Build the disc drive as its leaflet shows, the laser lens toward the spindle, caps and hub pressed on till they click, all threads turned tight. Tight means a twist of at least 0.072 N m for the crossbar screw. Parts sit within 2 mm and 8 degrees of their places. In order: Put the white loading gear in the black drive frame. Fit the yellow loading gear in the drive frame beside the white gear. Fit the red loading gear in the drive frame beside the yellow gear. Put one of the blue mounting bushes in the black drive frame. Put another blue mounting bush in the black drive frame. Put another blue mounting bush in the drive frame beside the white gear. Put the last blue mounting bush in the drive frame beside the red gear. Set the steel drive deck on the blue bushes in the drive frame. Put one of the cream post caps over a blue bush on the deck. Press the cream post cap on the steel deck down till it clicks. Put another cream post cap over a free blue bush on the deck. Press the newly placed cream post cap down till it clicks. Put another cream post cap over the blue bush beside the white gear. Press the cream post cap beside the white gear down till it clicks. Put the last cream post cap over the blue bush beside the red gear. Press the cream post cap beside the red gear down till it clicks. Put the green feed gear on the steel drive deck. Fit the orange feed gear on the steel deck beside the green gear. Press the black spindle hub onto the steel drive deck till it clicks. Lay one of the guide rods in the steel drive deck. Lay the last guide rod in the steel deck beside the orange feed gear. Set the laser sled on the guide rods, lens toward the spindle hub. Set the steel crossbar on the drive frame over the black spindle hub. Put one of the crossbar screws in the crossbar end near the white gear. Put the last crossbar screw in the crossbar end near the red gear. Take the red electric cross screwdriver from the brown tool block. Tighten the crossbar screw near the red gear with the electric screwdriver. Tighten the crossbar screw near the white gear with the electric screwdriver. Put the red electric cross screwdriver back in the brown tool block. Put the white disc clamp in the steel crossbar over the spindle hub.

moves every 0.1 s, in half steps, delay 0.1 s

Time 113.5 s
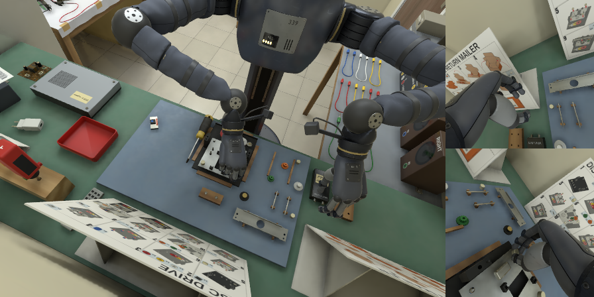C557 R525665332497599489512489401005t515534625i524555625m506553626r490543556l478542551e452592391 L576637303501600500501500600034t515478624i524429626m506428626r490460566l479461559e654583353

Rt500497500i500503500m500503500
Rt500496500i500504500m500504500
Rt500493500i500509500m500512500r500499502l500499502
Rt500489500i500514500m500516500r500499504l501497503
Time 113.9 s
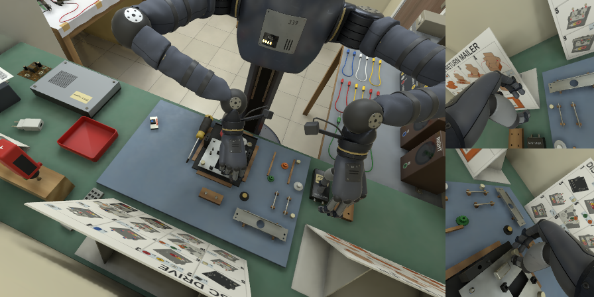C557 R525665332497599489512489401013t515530625i524558625m506557626r490543556l478542551e452592391 L576637303501600500501500600034t515478624i524429626m506428626r490460566l479461559e654583353

Rt500493500r500497505l501498505
Rm500506500r500499506l500499503
Rr500500504l500500502
Rr500501503l500500502
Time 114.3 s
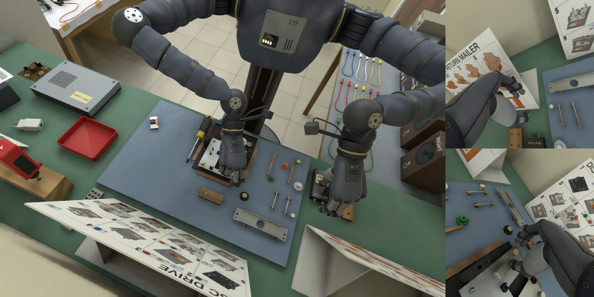C557 R524665332497599489512489401034t514522625i524571625m506571626r490540562l478539556e452592391 L576637303501600500501500600034t515478624i524429626m506428626r490460566l479461559e654583353

Rr500500502
Rr500500502l500500502
R500498500
R498490502504500499500r500500501l500500502
R499478504508500498500
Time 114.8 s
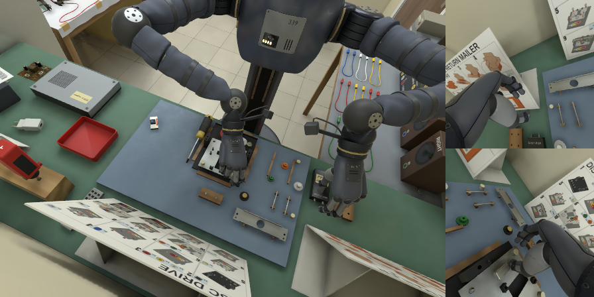C557 R524665332497599489512489401035t514522625i524572625m506571626r490541565l478539558e452592391 L576637303501600500501500600034t515478624i524429626m506428626r490460566l479461559e654583353

R494478511514500497500l501500501
R488488521520500496500e494470509
R488500523520500496500e492476510
R492504520512500498500e491496508
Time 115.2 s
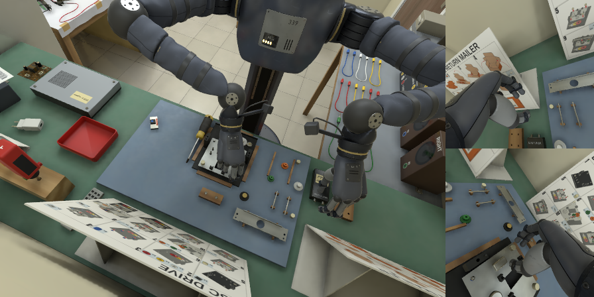C557 R523661335500600500512500401035t514522625i524572625m506571626r490541566l479539560e451587393 L576637303501600500501500600034t515478624i524429626m506428626r490460566l479461559e654583353

R494510513506500499500e493504505
R497514507
R500516500
R500520502
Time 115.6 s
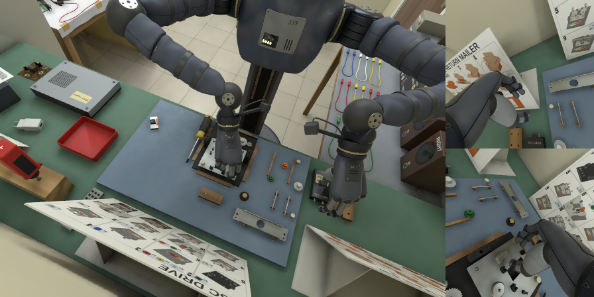C557 R522663338501600504512504401034t514522625i524571625m506571626r490541566l479539560e450586394 L576636303501600500501500600034t515478624i524429626m506428626r490460566l479461559e654583353

R498526502
R499532504i500502501
R497534505
Ri501504503
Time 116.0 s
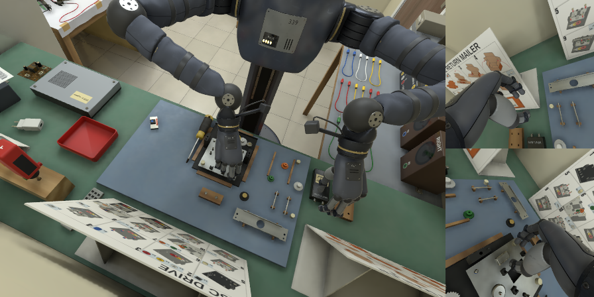C557 R522664337501600502512501401033t514522625i523568624m506571626r490541566l479539560e450588394 L576636303500600500501500600034t515478624i524429626m506428626r490460566l479461559e654583353

Ri501505503
Ri501507503
hold
R497526507i501509503
R497516507
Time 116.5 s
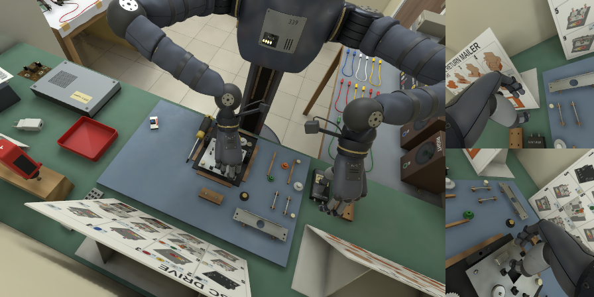C557 R522663337502600501512501401033t514522625i523568625m506571626r490541566l479539560e449588394 L576636303500600500501500600034t515478624i524429626m506428626r490460566l479461559e654583353

R497506505i502509502
R498498502
R500492500
R500484500
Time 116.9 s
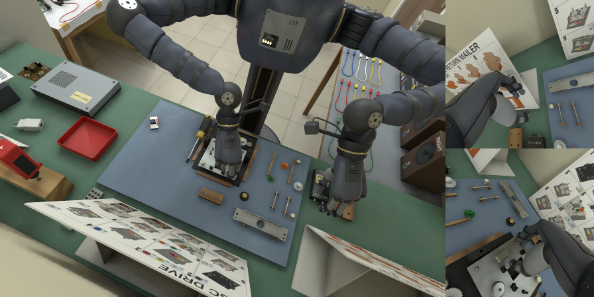C557 R522663338501600504512503401036t514522625i524573627m506571626r490541566l479539560e449587394 L576637303501600500501500600034t515478624i524429626m506428626r490460566l479461559e654583353

R506472501i499497499
R517460505i499495499e507472497
R542464508498498500500i499495499e523472483
R572474515496498501500e548484464
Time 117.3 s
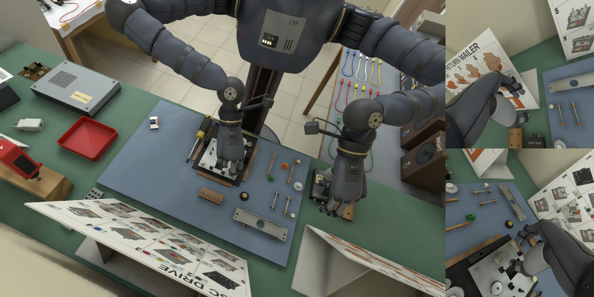C557 R523657338501600504512504401036t514522625i524574626m506571626r490541566l479539560e450583394 L576636303501600500501500600034t515478624i524429626m506428626r490460566l479461559e654583353

R591488519496500501500e564496453
R598496520e570498452
R598498520496500499500e579500454
R596500520
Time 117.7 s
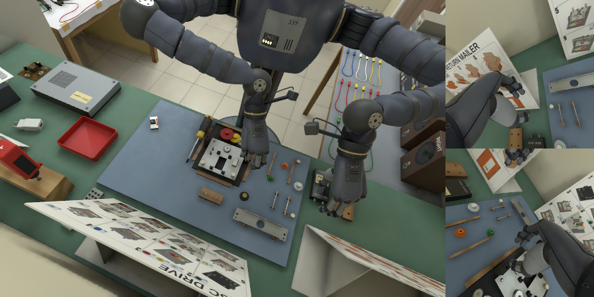C557 R542653341500600502513502401035t514522625i524572626m506571626r490541566l479539560e463581385 L576637303501600500501500600034t515478624i524429626m506428626r490460566l479461559e654583353

R596500520496500501500
R598500520496500501500
R598504520496498499500
R596512520496498499500e589530477
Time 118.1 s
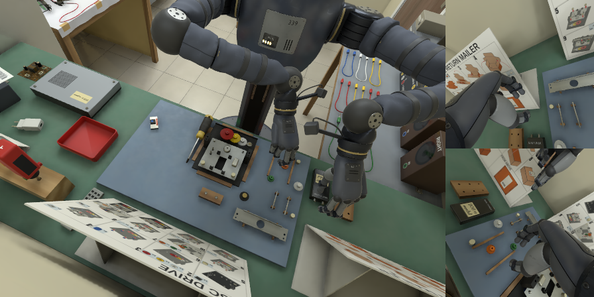C557 R563653345500600499513499401035t514522625i524572626m506571626r490541566l479539560e482583376 L576636303501600500501500600034t515478624i524429626m506428626r490460566l479461559e654583353

R581530517496500501500e574566482
R562550515496500499500e553594490 Le500498500
R536556509e528592499
R515548503e507576505
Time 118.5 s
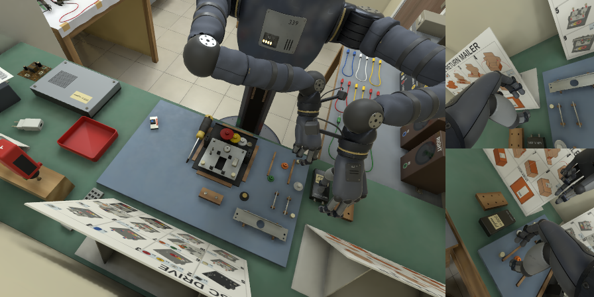C557 R581660349500600496513496401035t514522625i524572626m506571626r490541566l479539560e498596372 L577637303501600500501500600034t515478624i524429626m506428626r490460566l479461559e654583353

R502532502e501550506
R498514500498500500500e496520503
hold
hold
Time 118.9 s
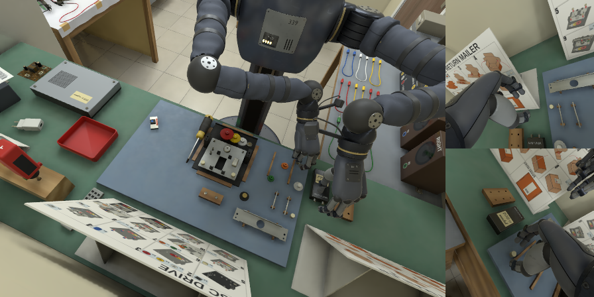C557 R583667349501600495513495401035t514522625i524572626m506571626r490541566l479539560e499607373 L576637303501600500501500600034t515478624i524429626m506428626r490460566l479461559e654583353

R500500500t501502500i500498500m500498500
R498512500t501506500i500493500m500494500e496514503
R496520503e493528505
R496518503t500506500i500493500m500494500e495532507
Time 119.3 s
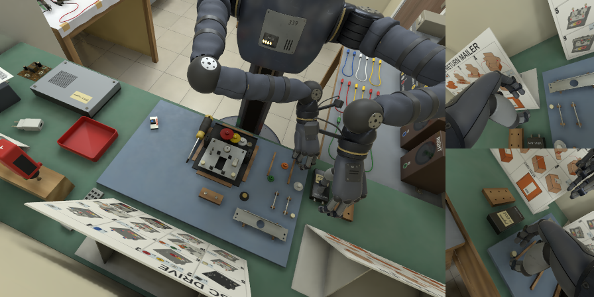C557 R583668349500600495514495401030t515524625i524569626m506569626r490541566l479539560e499608373 L576636303500600500501500600034t515478624i524429626m506428626r490460566l479461559e654583353

R500510500t500505500i500493500m500494500e497522505
Rt500505500i500493500m500494500e496512503
R500502500t500505499i500493499m500494499
Rt500505499i500493499m500494499
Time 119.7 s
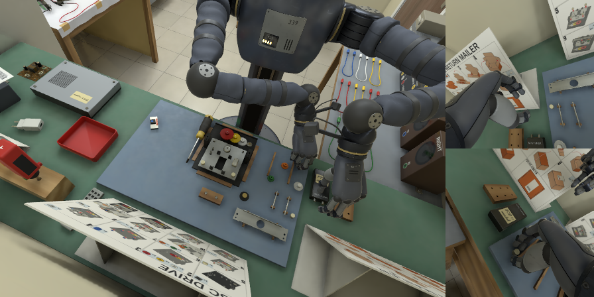C557 R582671349501600495514495401015t515531625i524560626m506561626r490541566l479539560e498613374 L576637303501600500501500600034t515478624i524429626m506428626r490460566l479461559e654583353

Rt500505500i500494500m500494500
Rt500501500i500495500m500495500
Ri499499499m500499499
Rt500506498i499498499m500498498r500500499l500500499
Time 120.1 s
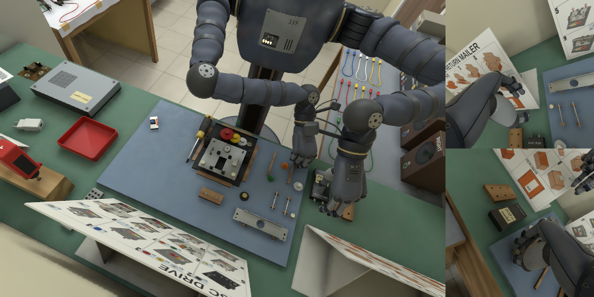C557 R582671349501600495513495401006t515534625i524554626m507556626r490541566l479539560e498613374 L576636303501600500501500600034t515478624i524429626m506428626r490460566l479461559e654583353

Rt501512496i499498498m499497497r500500497l500500497
Rt501512496i499496498
Rt501511497i499494498m499494498r500500497l501500497
Rm500494498r500500497l501501498
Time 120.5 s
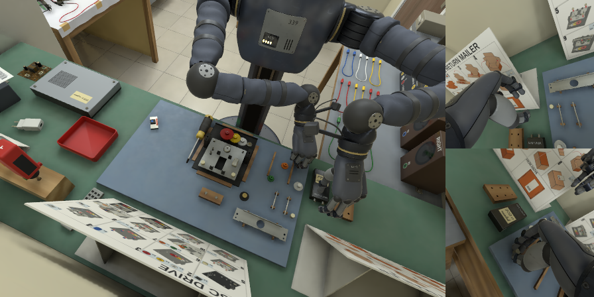C557 R582671349500600495513495401004t516536624i524554625m506556625r490541563l479539557e498613374 L576637303501600500501500600034t515478624i524429626m506428626r490460566l479461559e654583353

R500498500t500509497l501501498
R500492500t500508498i498496499m500495498r500500497l500500498
R500482500500502500500l500500498e498510502
R498462502500508500500t500507498r500501497l500500498e501524506
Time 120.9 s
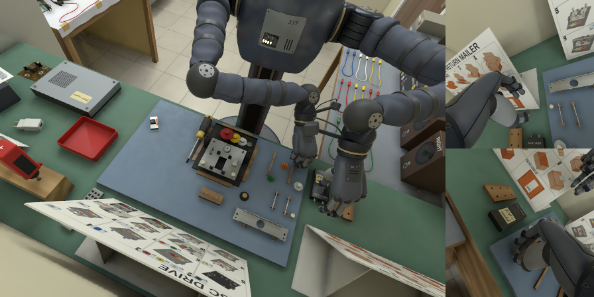C557 R582670349501600495514495401003t515536624i524553625m506556625r490541560l479540555e498613374 L576637303501600500501500600034t515478624i524429626m506428626r490460566l479461559e654583353

R494446501500516500500i499496498l500501498e507514503
R474434501500528500500m500496498r499501498
R450432504500540500500r499501498l500501499
R424452506500544500500e473462495
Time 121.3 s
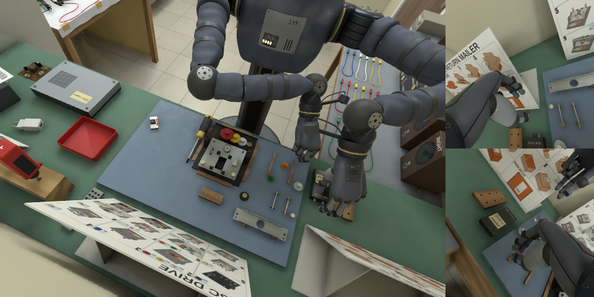C557 R580659350500600495501495400004t515536624i523553625m506556625r490541558l479541552e498615375 L576637303500600500501500600034t515478624i524429626m506428626r490460566l479461559e654583353

R406474508500546500500i499497499r500501499l500501499e450446495
R398490507500546502500t500507498e445440498
R396498508502546502500r500501500e448438504
R396502508502546502500e447432508
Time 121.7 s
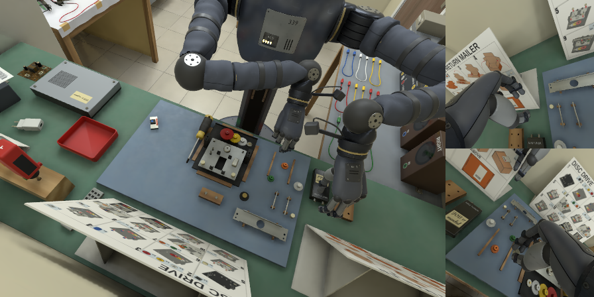C557 R561652351499600495468495405004t515536624i523553625m506556625r490542556l478542551e489605374 L576637303500600500501500600034t515478624i524429626m506428626r490460566l479461559e654583353

R398508509500546502500e449432512 Le500502500
R408524509500546500500e461442511
R423538504502540500500e480454510
R453544501502524502500e491482504
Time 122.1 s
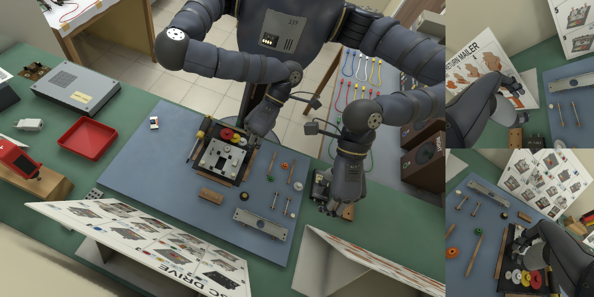C557 R540654354497600496438495422004t515536624i523554625m506556625r490543556l478542551e478592376 L576637303501600500501500600034t515478624i524429626m506428626r490460566l479461559e654583353

R482542501500510502500e504512499
R496526503e502510498
R500508500e504506499
Re504502499
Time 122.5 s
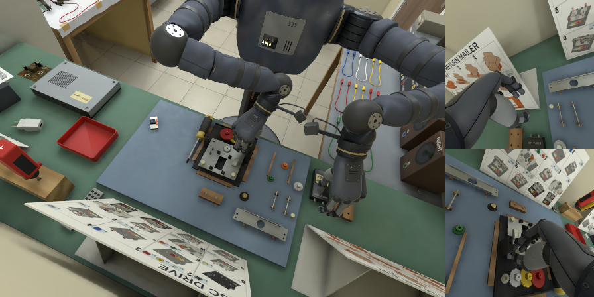C557 R534663354496600497429495429004t515536624i523554625m506556625r490543556l478542551e477591377 L576637303501600500501500600034t515478624i524429626m506428626r490460566l479461559e654584353

hold
hold
hold
hold
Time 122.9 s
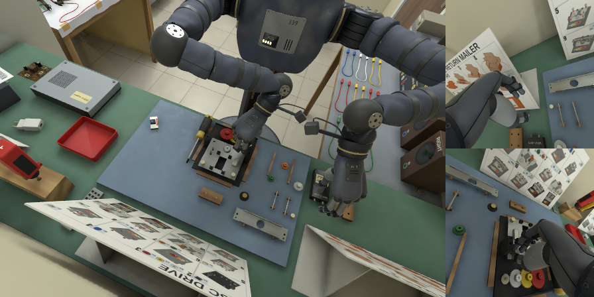C557 R534663354496600496429495429004t515536624i523554625m506556625r490543556l478542551e477591377 L576637303501600500501500600034t515478624i524429626m506428626r490460566l479461559e654583353

R502500500
R504504501498500502500
R504506501
R502508500
R500508498
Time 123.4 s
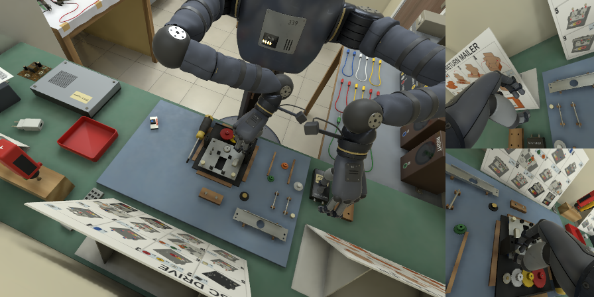C557 R534663354495600496429494429004t515536624i523554625m506556625r490543556l478542551e479592376 L576637303501600500501500600034t515478624i524429626m506428626r490460566l479461559e654583353

R500510500
hold
hold
hold
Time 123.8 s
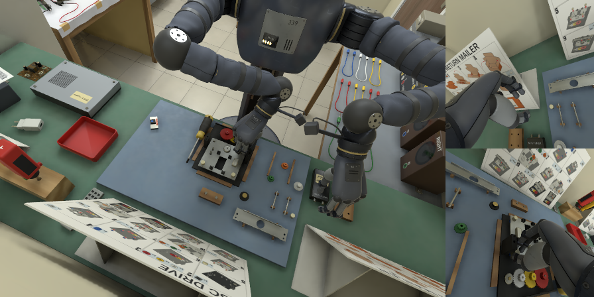C557 R534665354495600496429494430004t515536624i523554625m506556625r490543556l478542551e479593376 L576637303501600500501500600034t515478624i524429626m506428626r490460566l479461559e654583353

Rt500503499i500498499m500498499
Rt501500500i500499500m500499500
Rt500498500i500502500m500501500
Rt500497500i500503500m500503500
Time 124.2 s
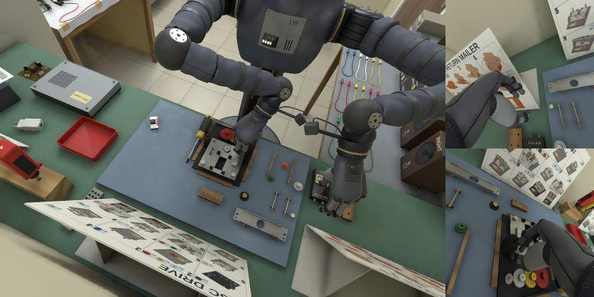C557 R534665354495600496429494429005t515535624i524554625m506556625r490543556l478542551e479593376 L576637303501600500501500600034t515478624i524429626m506428626r490460566l479461559e654583353

Rt500496500i500504500m500504500
Rt500493500i501511500m500509500r500499502l500499501
Rt500489500i500515500m500513500r500498504l500500503
Rt500492500m500510500r500499503l500499503
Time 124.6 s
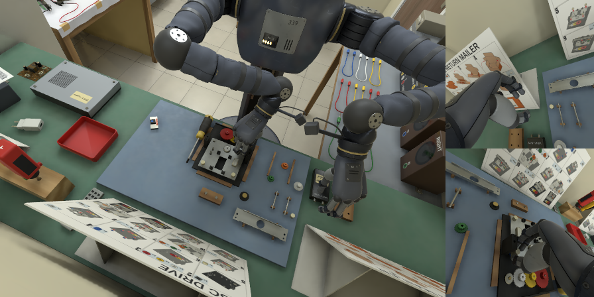C557 R534665354495600496429494429015t515531624i524559625m506561626r490543557l478542551e479593376 L576637303501600500501500600034t515478624i524429626m506428626r490460566l479461559e654583353

Rt500495500r500499507l501498506
hold
Rl500500503
Rr500500502l500500502
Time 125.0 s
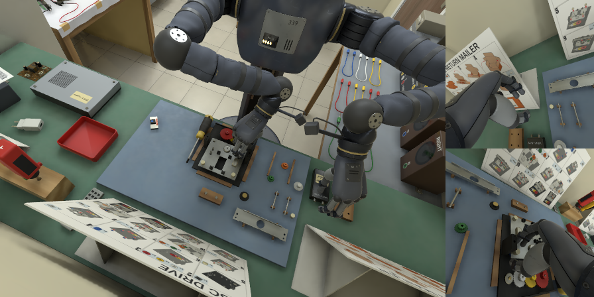C557 R534665354495600496429494429034t515523624i524571625m506571626r490541564l479539557e479593376 L576637303501600500501500600034t515478624i524429626m506428626r490460566l479461559e654583353

hold
hold
R501492506502500498500
R505480513506500491500
R506480521508500488500
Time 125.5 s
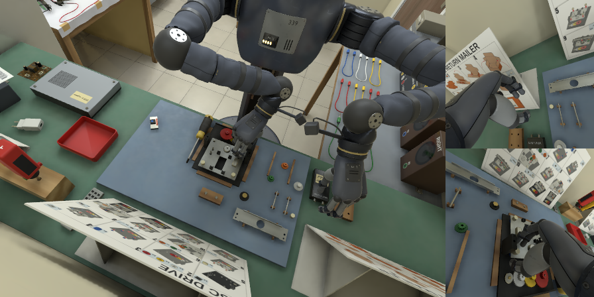C557 R534665354496600496429494429034t515522624i524571625m506571626r490541566l478539559e479592376 L576637303500600500501500600034t515478624i524429626m506428626r490460566l479461559e654583353

R510494529508500488500
R508506523507500493500
R504514511504500497500
R503516504
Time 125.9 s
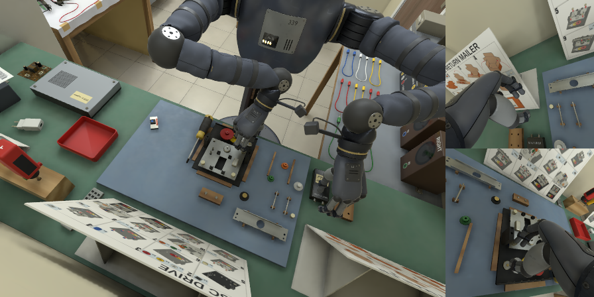C557 R536663359504600502429504429034t515522624i524572625m506571626r490541566l478539559e476593377 L576636303501600500501500600034t515478624i524429626m506428626r490460566l479461559e654583353

R501522504e504508497
R500528502e504510499
R502532502i500499501e502512498
R503534504
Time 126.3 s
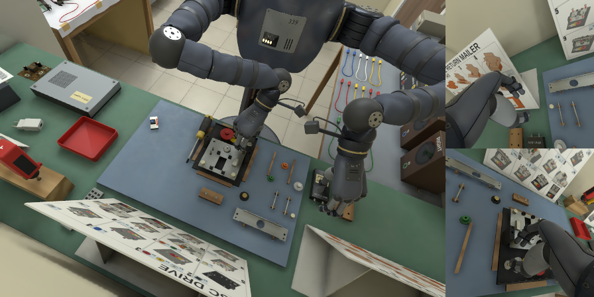C557 R536663359503600500429502430034t515522624i523571624m506571626r490541566l478539559e476593377 L576636303500600500501500600034t515478624i524429626m506428626r490460566l479461559e654583353

R503534506
Ri501501502
hold
Ri501502503
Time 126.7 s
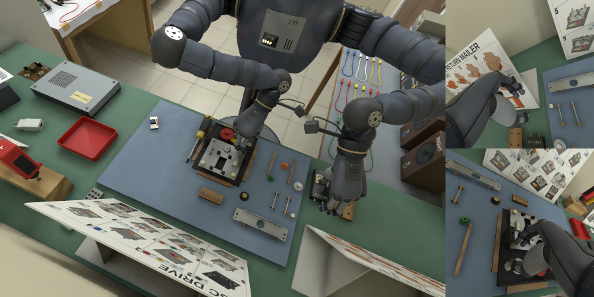C557 R536664359502600498429500430034t515522624i523570624m506571626r490541566l478539559e477593377 L576636303501600500501500600034t515478624i524429626m506428626r490460566l479461559e654583353

Lt500501500i500498500m500501499
Ri502503503 Lt500508502i499490502m500509495
Lt500520502i496478502m499522478
Lt500529500i496472499m500527459
Ri502504502 Lt500526497i494477496m500518460
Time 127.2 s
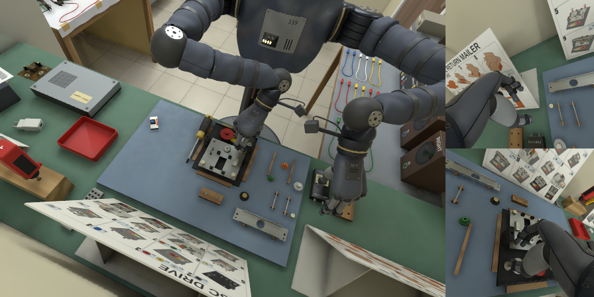C557 R536663359502600498429500430034t515522624i523570625m506571626r490541566l478539559e477593377 L576636303500600499501500600047t515491626i522412628m505446611r490460566l479461559e654583353

Li495488496m501506475
Li496495498m501500488
hold
Ri502505502 Lm500499497
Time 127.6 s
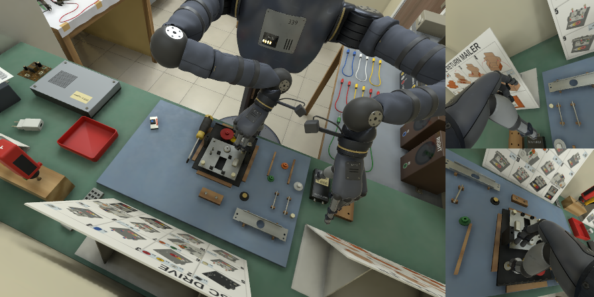C557 R536663359502600498429500430034t515522624i524570626m506571626r490541566l478539559e477593377 L576636303500600499501501600070t515511623i516395624m506457576r490460566l479461559e654583353

Ri502505501
R503530504t500505500i501495500m500494500 L499506494t500488501i500508501
R503520504i500494500 L497510494t500484501i500511501
R502510502t500505500i500495500m500494500 L495516495500502500500i500512501
R502502502t500501500i500497500m500499500 L495520497500506500500t500489500i500514500
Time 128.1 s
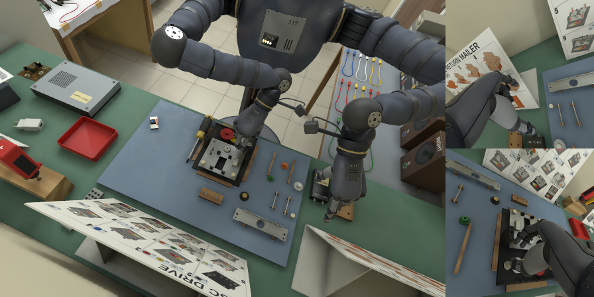C557 R536663359502600499429500430028t515526624i524570626m506567626r490541566l478539559e477593377 L576637303501600500501500600057t515502625i515402625m506456575r490460566l479461559e654584353

R503494504t500504499i499496499m500497499r500500499 L496524499500508500500t500487500i500514500
R503486504t501507498i499494498m500496498r500500497l501500497 L496526501500510500500t500486500i500513500
R500470500t501507498i499496499 L492528500498512502500t500488500i500513500
R500450500r500500497 L492534500498514502500t500499500i500503500m500500499
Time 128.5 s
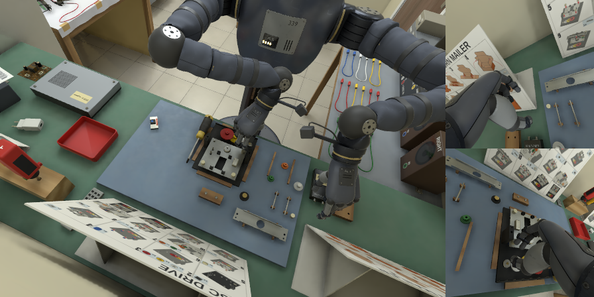C557 R537661360503600502429504429019t515530624i523566625m506563625r490541565l479539559e476592377 L575642303501600500507500600034t515486624i515419625m506456575r490460566l479461559e654586353

R496428499t499496501i500503501m500502501r500500503l500500503e494434509 L492538500498514500500t500496499i500506499m500500497r500500498l500500499
R489408498t499499501i500501501m500500501r500500502l500500502e491404518 L490540500498516500500t500498500i500503500m500501500r500501500l500501500
R471406495t499496501m500502501r500500503l500500503e476396533 L490540500498516500500m500500501r500500501
R442422493500500502500t500503500i500497500m500499500r500500499l500500499e448420547 L490542502498516500500t500500501i500500501r500500501l500500501
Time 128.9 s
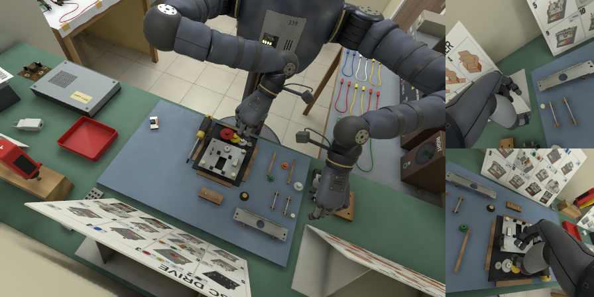C557 R536646359504600502429504429018t515531623i523566625m506563625r490540565l479539559e474579380 L573650302500600498518502598024t515481624i515427625m506456573r490460565l479461559e654590352

R417446489t500498501i501499500m500502501r500500501l500500501e423458555 L490540500498516500500t500495499i500505499m500500499r500499499l500499499
R400474487498500500500t500498501e410488562 L490538500498516500500t500498500i500502500m501500500r500500499l500499500
R393492484m500502500 L491534498498514500500t500493499i500506499m500500498r500500498l500500499
R391498484498500502500 L494534499500512500500t500501500i500499500m500500501r500500501l500501501
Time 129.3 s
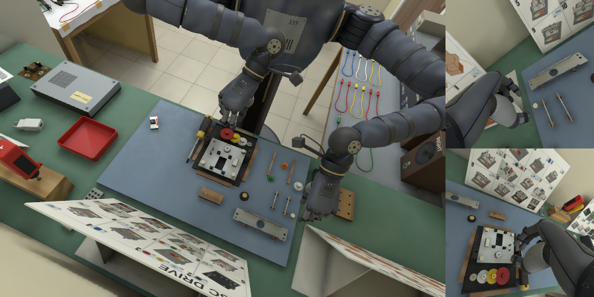C557 R519634357503600501429503429018t515531624i524564625m506564626r490540566l479539559e459568392 L571658302499600497530503595019t515477624i515430625m506457573r490459565l478460559e654593352

R393500486 L496528501500510500500r500500501
R393500486 L498524500498508500500
R393500484500502502500e441514574 L498520500
R391502484e445520576 L500516500
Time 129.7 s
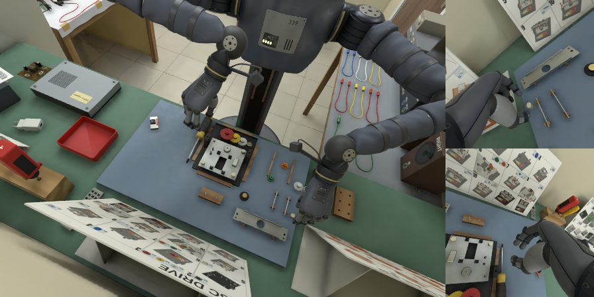C557 R495633354502600501429502429020t515530624i524564625m506564625r490540566l479539560e441572408 L570665302499600497538503593020t515478624i516429625m506457574r490460566l478461560e654597352

R393502486498500502500e453530572 L500510500
R393502486 L500504500
R408508487498500502500
R431516491
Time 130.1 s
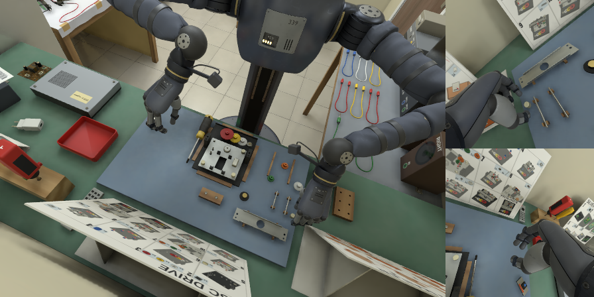C557 R472634351501600501429502430020t515530624i524564625m506565625r490540566l479539560e430577425 L570667302499600496538504592020t515478624i516429625m506457574r490460566l478461560e654598352

R458516494
R483510497
hold
hold
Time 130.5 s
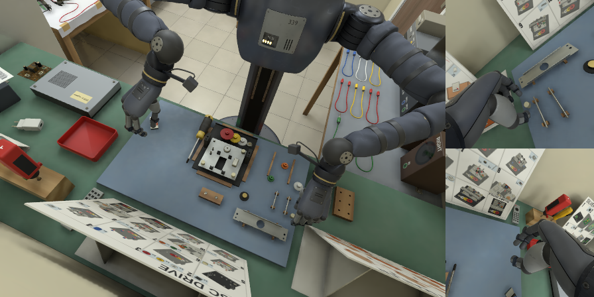C557 R461637350501600500429501430020t515530624i524564625m506565625r490540566l479539560e428580430 L570667302499600496538504592020t515478624i516429625m506457574r490460566l478461560e654598352

hold
hold
L498512502t500496500i500502500
L498522502502502502500i500503500
L500520502t500496500
